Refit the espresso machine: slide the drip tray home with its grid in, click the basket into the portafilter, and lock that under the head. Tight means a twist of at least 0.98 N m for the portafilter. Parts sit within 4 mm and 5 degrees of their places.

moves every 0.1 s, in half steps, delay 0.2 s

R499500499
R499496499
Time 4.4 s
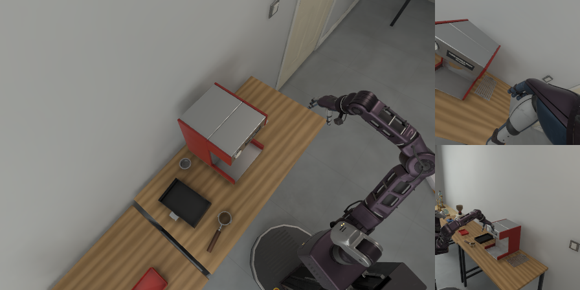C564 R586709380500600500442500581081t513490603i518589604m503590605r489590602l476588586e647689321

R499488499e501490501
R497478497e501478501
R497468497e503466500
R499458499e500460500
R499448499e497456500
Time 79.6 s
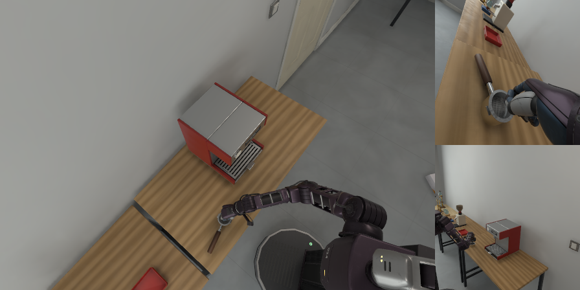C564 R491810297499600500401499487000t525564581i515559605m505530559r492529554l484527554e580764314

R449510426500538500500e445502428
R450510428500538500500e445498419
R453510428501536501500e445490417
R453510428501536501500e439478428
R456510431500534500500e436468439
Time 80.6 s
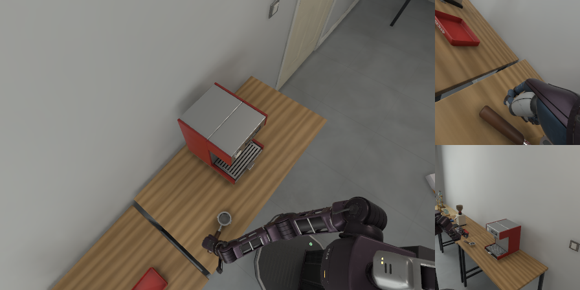C564 R468813263500600501411500546000t525564580i515558605m505530559r492529554l483529551e551759279

hold
hold
Rt498501500i501500501m500500506r500499506l501499504
Rt492468521i502509501m499519538r498516538l499508529
Rt489447524i502509501m499536545r496537546l493535540
Rt490455520m499536535r497538536l495537532
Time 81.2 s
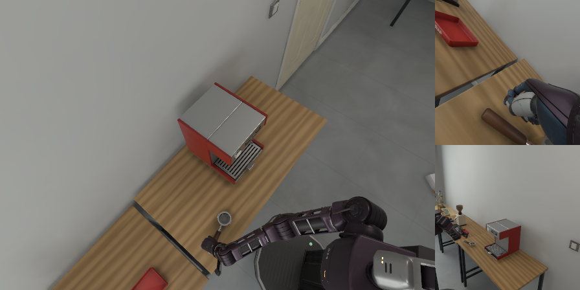C564 R467813263500600501412499548000t525564581i515559605m505530560r492528556l483528552e550758279

Rt494470507m499520511l498533512
Rt497488501i501500499m500508502r500511503l497514501
hold
R503510494500498500500
R506528489497494500500l500501500e496496504
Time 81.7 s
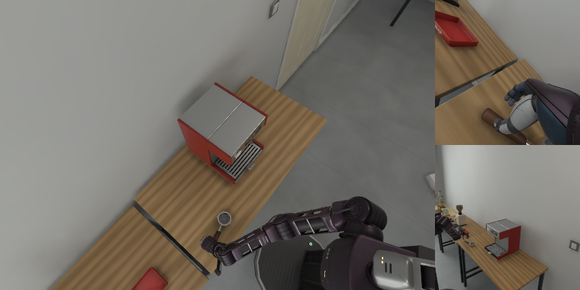C564 R467813263500600501412499548039t514514604i517567606m503564604r489565602l478566592e550758279

R506540489497494500500e492492506
R503542494500496500500e487488499
R501538496e487490493
R500528497e489490492
R501516499e493494493
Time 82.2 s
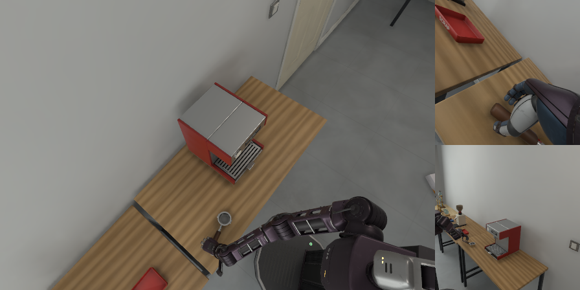C564 R468821261500600500411500545042t513512604i518567605m504566605r489567603l477569591e548756279

hold
hold
hold
Rt500505500i500496500m500496500r500495500l500494500
hold
Ri500495500m500496500r500494499l500494500
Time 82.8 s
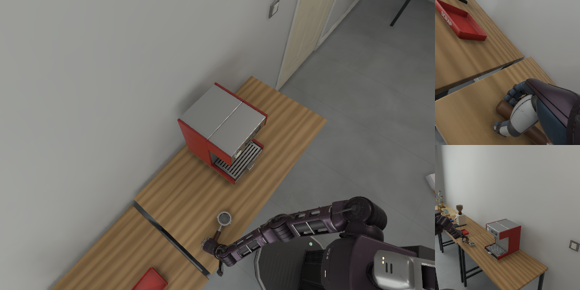C564 R468824261500600500410500544042t512512604i518567605m504567605r489567603l477568591e546755278

Rt500505500i500496500m500496500r500494499l500495500
Ri500496500m500496500r500494500l500494500
Rt500505500i500496500m500496500l500495500
Rt501500500i500496500m500496500r500495500l500495500
Rm500496501r500495500l500495500
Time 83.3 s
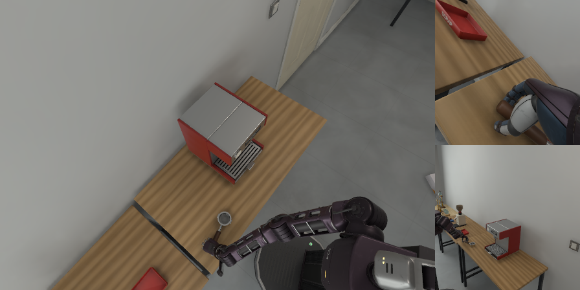C564 R468824261500600499410500544034t512513605i518560605m504560605r489558602l477558592e546755278

Ri500497501m500496501r500499500l500495500
Ri500497500m500495500l500495500
R503506500t500501500i500496500m500495500l500495500
Ri500495500m500495500l500498500
Rm500495500l501501500
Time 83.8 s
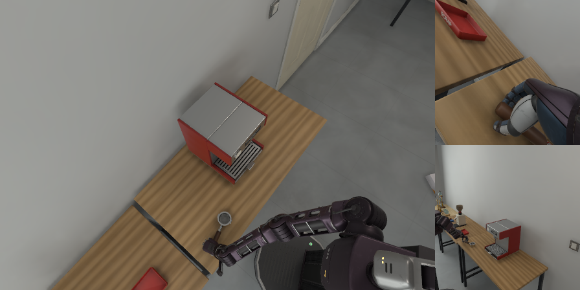C564 R468824261499600500410500544030t513513605i518555605m504554605r489555602l476552592e546755278

Ri500494500m500495500
Ri500493499m500495500
Ri500492499m500499500
Ri500492499
Ri500493500
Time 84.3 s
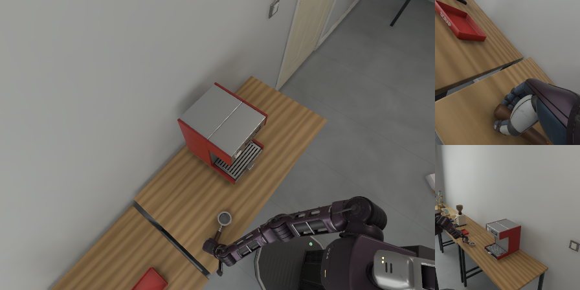C564 R468824261499600500410499544024t513513605i518552606m504548606r489556602l477552592e546755278

Ri500493500
Rt501517497i499492496m500495498r501498499
Rt503535489i498483491m500490496r501495499l500499500
Rt506547477i497475484m501486493r501494498l500498499
R506504500494500500500t506545476i497473483m501485491r500495498
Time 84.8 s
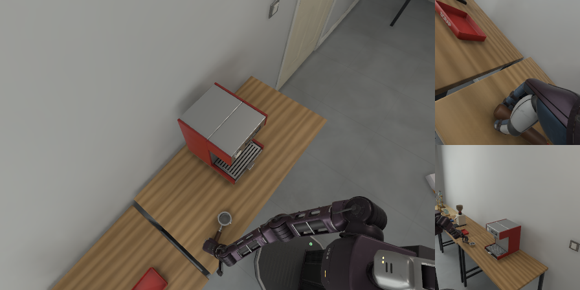C564 R468824261499600500410499544019t513516604i518547607m504548605r490555602l477552592e546755278

R506494500483500506500i496472484m500484491r500496499l500498500e516514538
R506486503473500513500t505543476i496471483m498483491
R504482504466500517500t504530483i498476487m500495499l501495499
R504486504465500518500t504528484i497475486m500498501r500498500l501495499e533516549
R504490504465500518500
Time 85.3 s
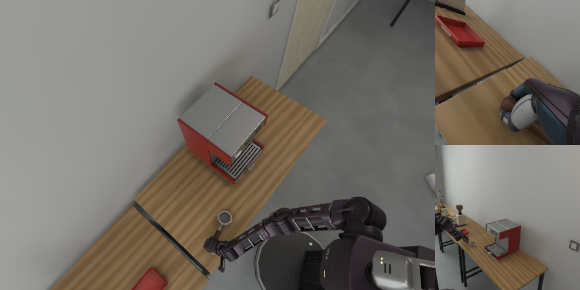C564 R468823261493599485411500545000t514533600i518542604m504536599r490548600l477550592e550758285

R503494506466500517500t504529483i497472483r500498500
R503496506465500518500
R503494503473500516500t504528484m501496497r500498500l499499500
R501490499499498501500
R497488497517498492500
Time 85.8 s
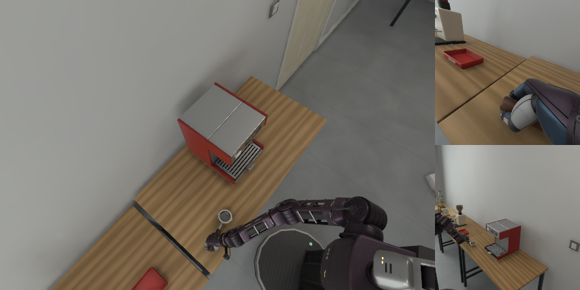C564 R468821261478587456411500545000t513533600i518543605m504535601r490546600l478546591e558762295

R497492494516500493500m500498498r500498499
hold
R501498499i497472482r500498500l501498500
hold
Rt500509496i499489494m499498495r502490492l504491495
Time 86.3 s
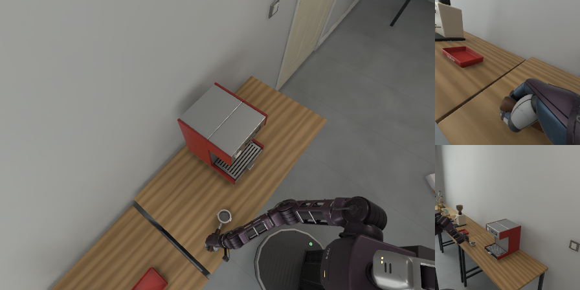C564 R468820261481591462411500545000t513533600i518542605m505535600r490543600l477546591e557761294

Rt496478503i499496497m499491490r502484489l505490494
Rt495470504i498494496m499486487r502485488
Ri497495496m501488486r501487487
Rt497479500m504489484r502490487l502496498
Rt499495499m505491484r501493488l502497498
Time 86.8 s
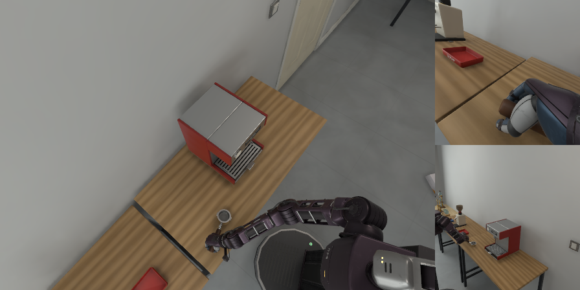C564 R468819261481590462411500545008t510511604i517537601m504525591r492527589l482537586e557761294

Rt500502500m506494486r501493486
Rt501507500m503498490r501497490
Rr500500494
Rt501504500m501499495r500503497
Rt500502500m502499495r499504499
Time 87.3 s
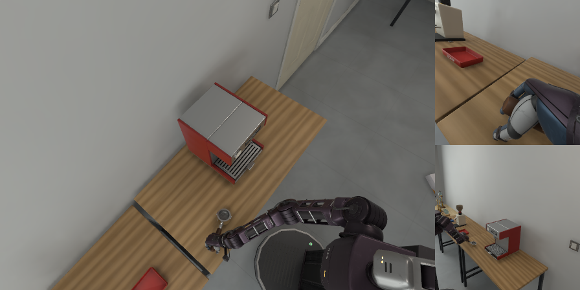C564 R468819261481590462411500545009t509504604i517534599m509517573r494517570l483533584e557761295

Rm503499493r499505499
Rm503499493r499505498
Ri500498496m498504498r499505499l501499497
Ri500497496m494506501r500501492l503493492
Ri500495494r501499489l505490489
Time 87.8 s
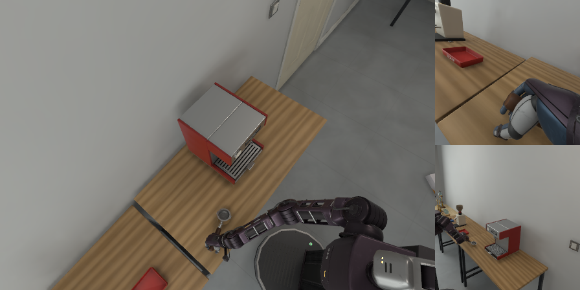C564 R468819261481590462411500545006t509507604i517534599m512517567r493523567l483533584e557761294

Ri499495494m496503501r501498487l507491488
Ri499496494m498502500r502499487l508493488
R501496499500500500500i499497494r501501489l508495487
Ri500498494l506495487
Ri500498495r500503495l505497490
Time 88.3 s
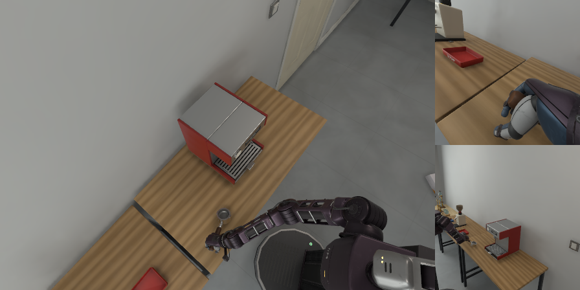C564 R468819261481591462410500544006t509507604i516527589m505523568r494520555l486523571e557761295

Ri500499494l504498494
Ri500499494l503500498
Ri500499494r499502496l503500499
Ri500500494l503500499
hold
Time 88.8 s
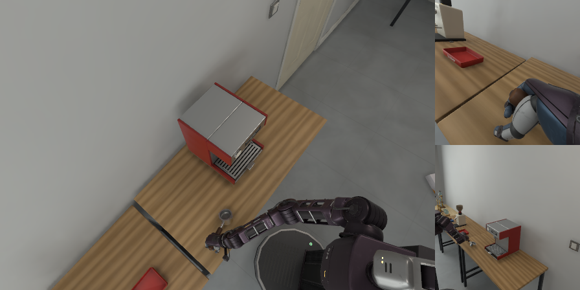C564 R468819261481590462410500544005t509507604i516525579m504524568r495521552l487519564e557761295

hold
hold
hold
R503498497
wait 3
Rt494501499i500501494m500502494r496507504l499504500
Rr495507504
Ri500501495m500503495r495507504
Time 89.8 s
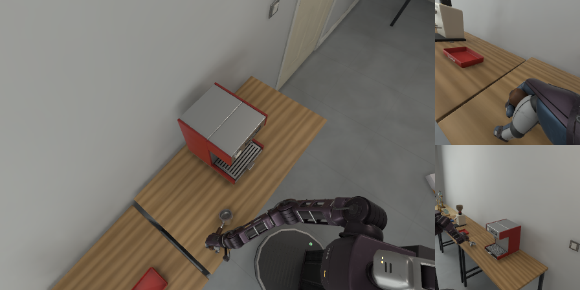C564 R468819261481590462410500544005t509507604i516525575m504524568r495521552l487519564e557762295

Ri500501494m500503495r497508502l501502500
Ri500502494m500503495r499506500l501502499
Rm500503495
Ri501502495m501503495
hold
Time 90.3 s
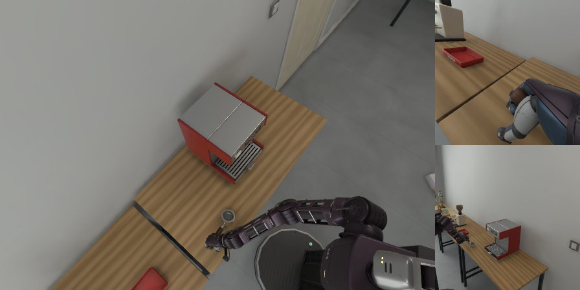C564 R468819261481590462410500544007t503508603i516527565m504528561r490529560l483525566e557762295

Rt495501499i501502495m500503495
Ri500503495l501501499
Ri500503495m499503496l500502499
Ri499503495l500503499
Ri500502494m500504495r502500493l503500493
